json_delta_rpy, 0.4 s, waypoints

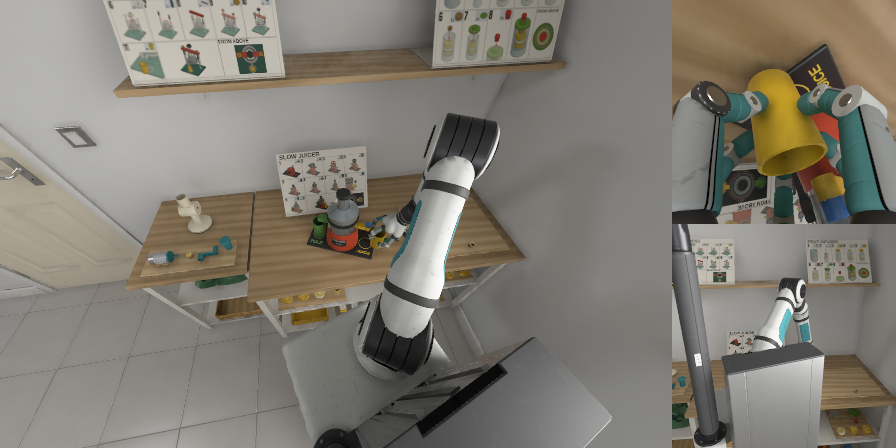R 441 -271 841, 30 35 -89, 59 66 46, 56, tips 0 -36 147, 31 -11 146, 22 29 146, -22 29 146, -31 -11 146. Base. Camera 9 151 1647, 56 -28 -78, -45 -89 0

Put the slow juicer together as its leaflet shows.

{"arm": {"position": {"x": 2.4, "y": 3.6, "z": 0.0}, "rotation": {"roll": -0.2, "pitch": 0.1, "yaw": 0.0}, "grip": 0.26, "thumb": {"thumb_x": 0.0, "thumb_y": 13.4, "thumb_z": -4.7}, "index": {"index_x": -12.6, "index_y": 4.0, "index_z": -4.8}, "middle": {"middle_x": -11.8, "middle_y": -13.6, "middle_z": -6.7}, "ring": {"ring_x": 10.6, "ring_y": -13.2, "ring_z": -5.3}, "little": {"little_x": 13.0, "little_y": 5.0, "little_z": -5.1}}, "base": {"forward": 0.0, "left": -0.1, "turn_left": 0.0}}
